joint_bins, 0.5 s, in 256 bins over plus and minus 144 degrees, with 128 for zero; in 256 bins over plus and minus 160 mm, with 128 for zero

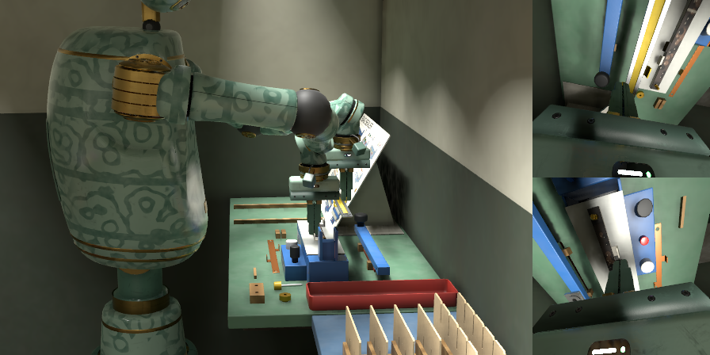R joints 86 -4 -109 81 -120 84 -27, 394 80 911, -1 0 -100, -100 0 1, 1. L joints 56 38 -53 93 104 -125 -3, 491 239 950, 0 0 -100, -100 0 0, 1. Torso joints 390. Base. Camera 209 -1718 1425, 4 98 -21, 100 -5 -1

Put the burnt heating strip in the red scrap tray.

133 129 130 131 130 131 127 0 128 128 128 128 128 128 128 1 128 128 128 128
